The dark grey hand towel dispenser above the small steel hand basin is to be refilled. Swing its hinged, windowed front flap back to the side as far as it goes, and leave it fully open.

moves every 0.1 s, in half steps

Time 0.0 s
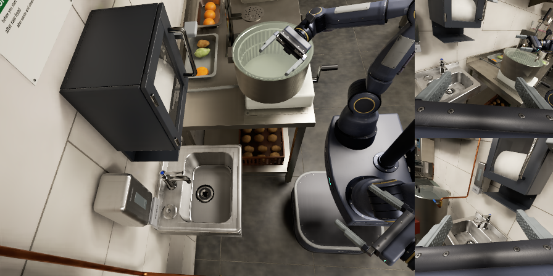C560 R529687424427507432435465567110e640660435 L560678297440519578577489562110e659672298

L500500500500500500460
L488498499502500500460
L472494497506500499460
L445488497511500497500
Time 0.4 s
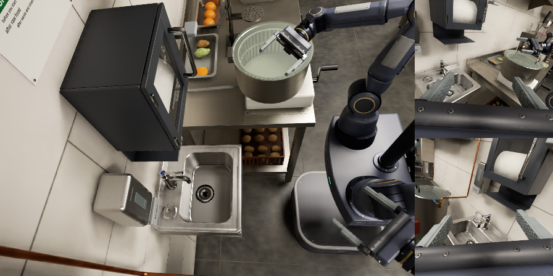C560 R529687424427507432435465567110e640660435 L557678297440517578577487562093e657671296

L416486498515498496460
L396486506516496494460
L391488515516496492466
L391490525513496491500
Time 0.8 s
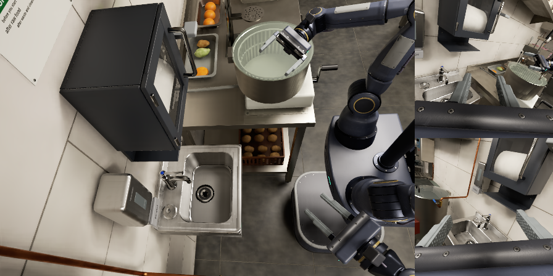C560 R529687424427507432435465567110e640660435 L537675298440512579576477561043e641664290

L394494532508496492500
L397494541506496493500
L399496550504494493500
L406496557501494494500
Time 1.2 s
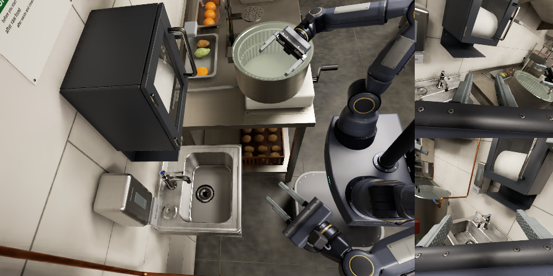C560 R529687424427507432435465567110e641660435 L512674308438513578572469562038e625660286

L411494563499494494500
L415494572497494495500
L420492577494494499500
L428490583494496501500
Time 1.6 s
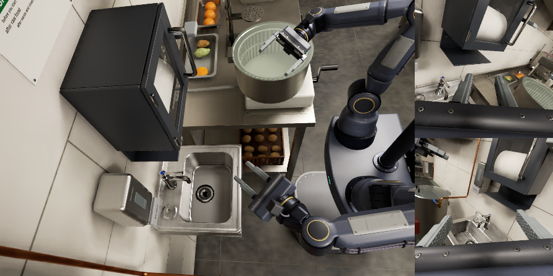C560 R529687424427507432435465567110e641660435 L494673324436517575569469565038e611658285

L433486589492496500500
L442484593491494502500
L450480597490494506500
L459478601490496508500
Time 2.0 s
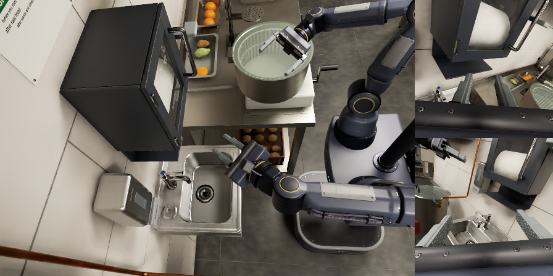C560 R529687424427507432435465567110e641660435 L481670344434521572568475569038e599658287

L467474603489496510500
L475470605491498512500
L482466607490498514500
L491466605492498515500
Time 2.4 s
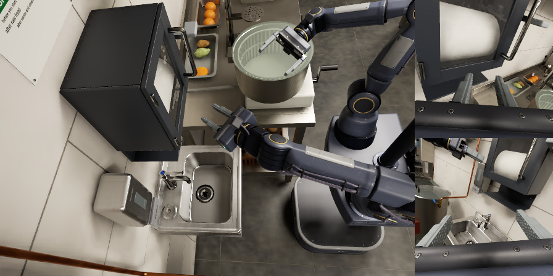C560 R529687424427507432435465567110e641660435 L476664367431520570568486572038e588658293

L501464607492498517500
L507466600492500517500
L513466592494500515500
L514472571497500514500
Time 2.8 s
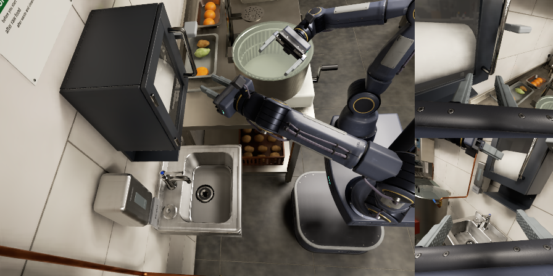C560 R529687424427507432435465567110e641660435 L477658388429516569569497572038e584657304

L513480548498500510500
L508488525499502506500
L506494508
hold
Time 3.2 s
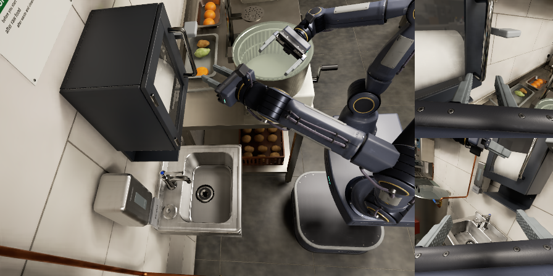C560 R529687424427507432435465567110e640660435 L478656393429514569570500572038e583657308

hold
hold
hold
hold
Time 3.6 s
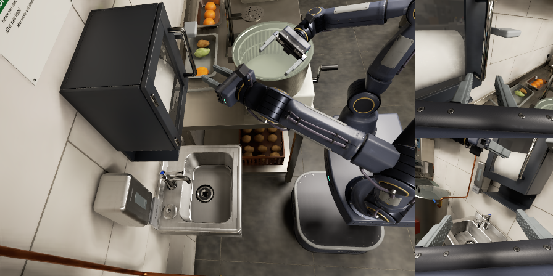C560 R529687424427507432435465567110e640660435 L478656393429514569570500572038e583657308

L505496495
hold
hold
hold
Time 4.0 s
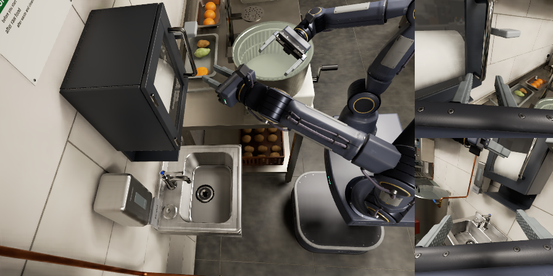C560 R529687424427507432435465567110e640660435 L478656393429514569570500572038e584657308

L489502512
L475504527
L461508540500498500500
L454510546502498500500
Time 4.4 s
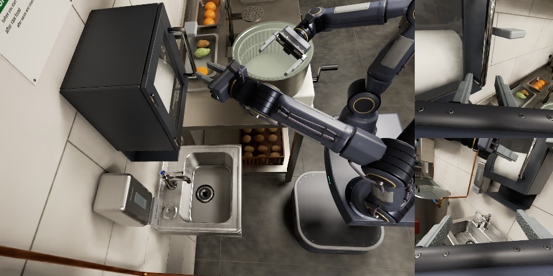C560 R529687424427507432435465567110e640660435 L471657399429514568569500572038e579658314

L453510548
L460506540
L473502526
L486502515
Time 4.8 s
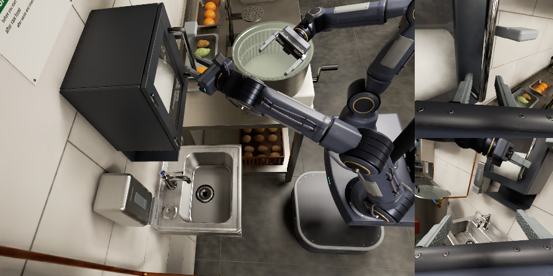C560 R529687425427507432435465567110e641660435 L463659407429514569569500572038e570663323

L494500507
hold
hold
L503498497500500500462
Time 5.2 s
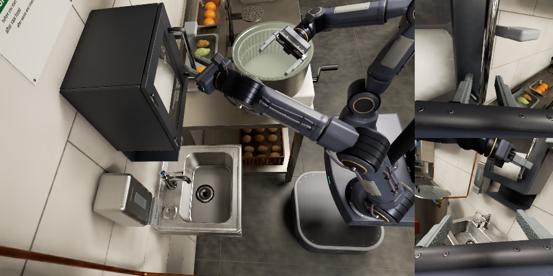C560 R529687424427507432435465567110e641660435 L463659408429514569569500572038e569664325

hold
hold
hold
hold
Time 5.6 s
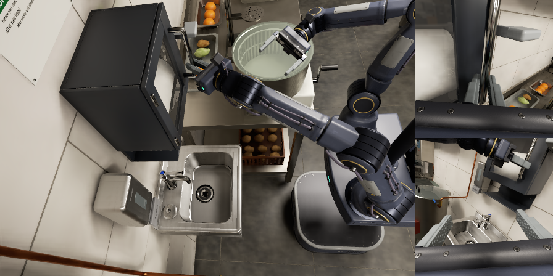C560 R529687424427507432435465567110e641660435 L462659408428514568569500572014e569664325

hold
hold
hold
L514496495500502500500
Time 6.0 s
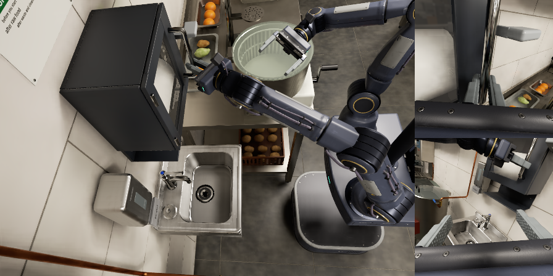C560 R529687424427507432435465567110e641660435 L463659408429514569569500572014e569664325

L527496492500506500500
L547496485500510500500
L570496476500514500500
L582498466500516500500
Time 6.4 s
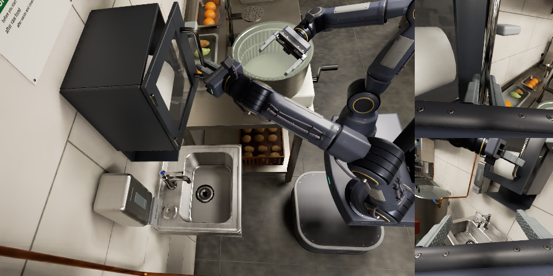C560 R529687424427507432435465567110e641660435 L473659405435514574575500566014e573661316

L577498461500516500500
L572498456500516500500
L571498451500516500500
L571498445500518500500
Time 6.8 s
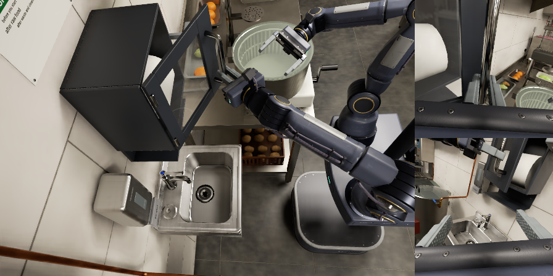C560 R529687424427507432434465567110e640660435 L489659395445514582583500556014e581659300

L566498442500518500500
L561498437500516500500
L557498434500516500500
L552498428500516500500
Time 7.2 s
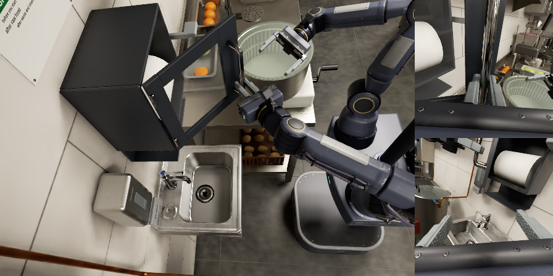C560 R529687424427507432434465567110e640660435 L501659382456514589590500544014e592659290

L548498427500518500500
L541498425500518500500
L537498423500518500500
L530498421500516500500
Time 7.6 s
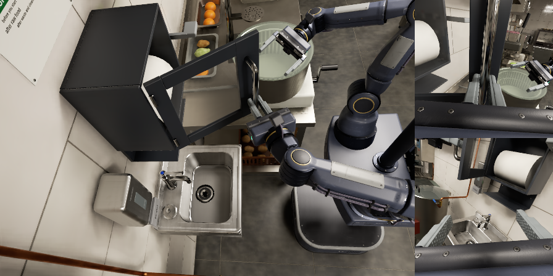C560 R529687424427507432434465567110e641660435 L509659365469513594595500531014e601658286

L526498420500516500500
L519500420498516500500
L513500419498516500500
L509500422500516500500
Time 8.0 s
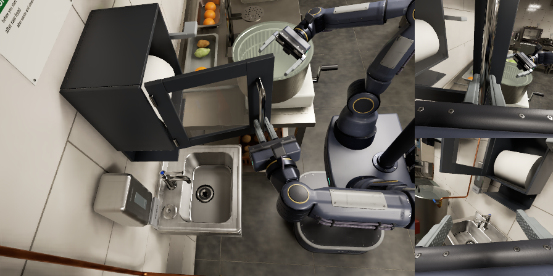C560 R528687424427507432434465567110e641660435 L511659347481513597598500520014e601659285

L505500429500516500500
L502500441498514500500
L502500449498510500500
L502500466500508500500
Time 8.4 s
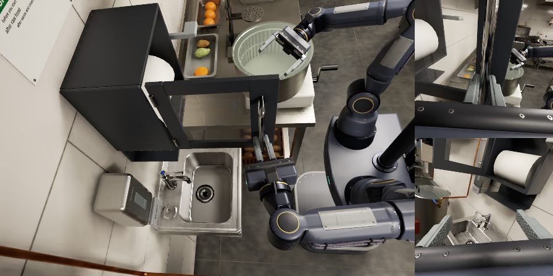C560 R528687424427507432435465567110e641660435 L510659337490513599599500510014e594660284

L504500476
L504500476
hold
hold
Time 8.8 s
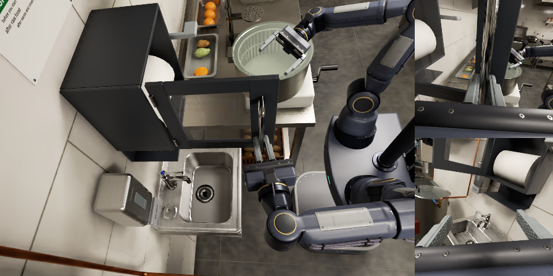C560 R529687425427507432435465567110e641660435 L510659337491513599600500509014e593660284

R503496495
L503500478498500500520
hold
R503498495 L504500476
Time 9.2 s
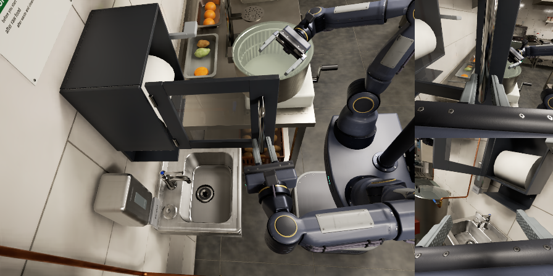C560 R529687424427507432434465567110e641660435 L510659334491514599600500509029e593660284

hold
L498500500500498500536
L500498492500496500500
L505494470500492500500
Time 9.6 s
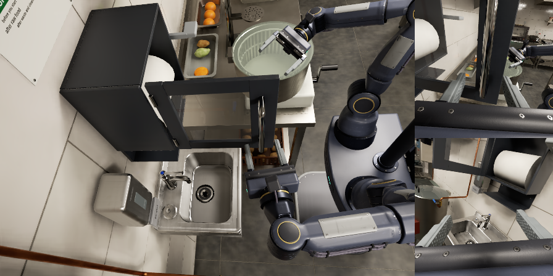C560 R529687425427507432435465567110e640660435 L510659332489514598599500511069e593660284

L515492448500488500500
R503498495 L524492436500484500500
L536492437500482500500
L541492448500482500500
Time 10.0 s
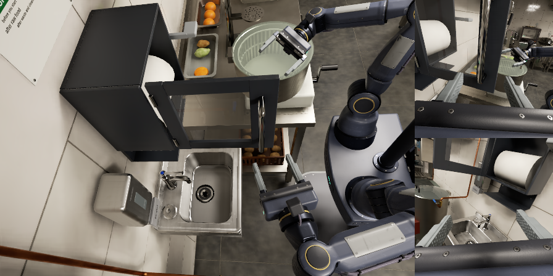C560 R529687424427507432435465567110e641660435 L515657319477514596597500523070e601659284

L538494464500486500500
R501500502 L528496478500492500500
L515498489500496500500
hold
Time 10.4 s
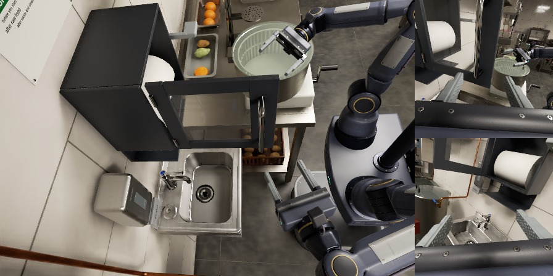C560 R529687424427507432435465567110e640660435 L520657314471513595596500529070e609658286

L502500500
hold
hold
hold
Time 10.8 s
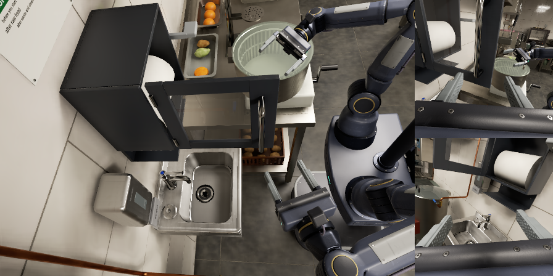C560 R529687424427507432435465567110e640660435 L520657315472513595596500529070e609658286

hold
L501498502
hold
hold
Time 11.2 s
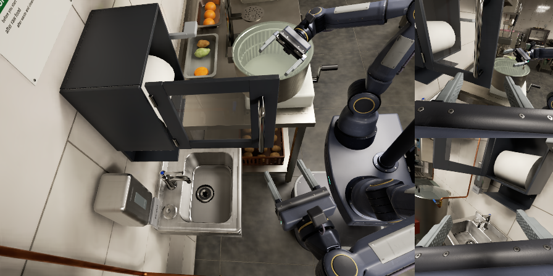C560 R529687424427507432435465567110e640660435 L520657315472513595596500529070e609658286

hold
hold
hold
L502500500
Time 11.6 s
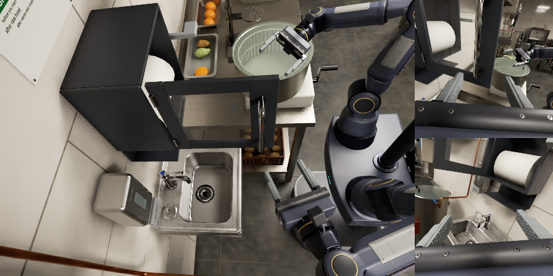C560 R529687424427507432435465567110e640660435 L520657315472513595596500529070e609658286

hold
hold
hold
hold
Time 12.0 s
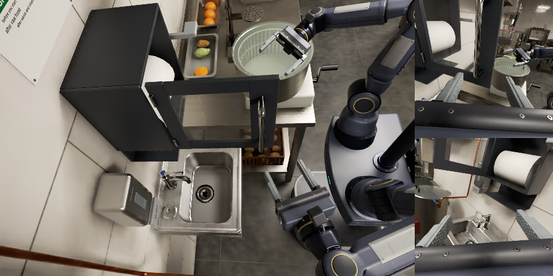C560 R529687424427507432435465567110e640660435 L520657315472513595596500529070e609658286

hold
hold
hold
hold
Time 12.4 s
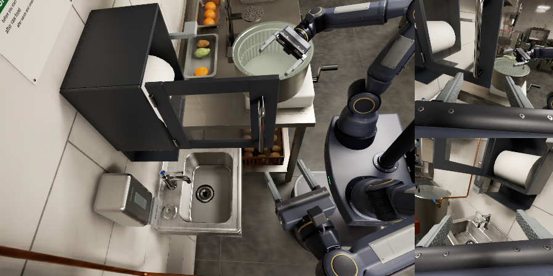C560 R529687424427507432435465567110e640660435 L520657315472513595596500529070e610658286

done
